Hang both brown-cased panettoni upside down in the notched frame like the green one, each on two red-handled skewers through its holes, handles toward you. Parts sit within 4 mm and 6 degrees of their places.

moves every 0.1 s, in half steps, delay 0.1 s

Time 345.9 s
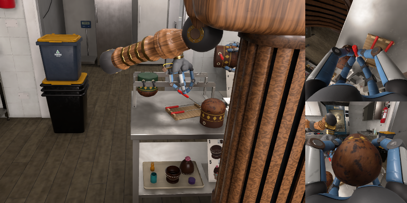C524 R614592629401500515511570570125t500429679i573502679m499573679r429502679e716609520 L546628578524594478404527512015t500519678i520499677m500484676r483500676e455574521

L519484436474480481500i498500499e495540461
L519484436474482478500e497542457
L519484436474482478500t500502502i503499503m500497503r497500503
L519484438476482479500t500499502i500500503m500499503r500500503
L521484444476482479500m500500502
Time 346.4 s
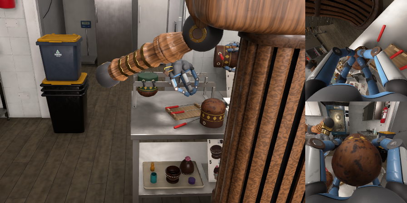C524 R614591628401500515511570570125t500429679i573502679m499573679r429502679e716609520 L552623561547581464412545486016t500519678i519500678m500483677r482500678e453585508

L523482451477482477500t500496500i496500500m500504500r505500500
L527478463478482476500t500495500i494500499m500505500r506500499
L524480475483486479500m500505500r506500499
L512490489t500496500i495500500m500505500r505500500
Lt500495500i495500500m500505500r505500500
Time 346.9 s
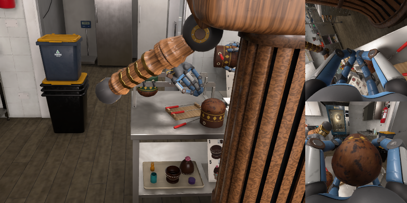C524 R614591628401500515511570570125t500429679i573502679m499573679r429502679e716609520 L558618551567563460425556464006t500513679i514500679m500487679r487500679e455598495

L501498498500500500500t500495500i495500500m500506500r506500500
Lt500498499i499500499m500502499r502500499
L497498498504502505500t500507499i506500499m500494498r494500498
L494500498508506510500t500514500i511500498m500488498r488500498
L492500502514508514500t500514500i513500500m500486499r486500499
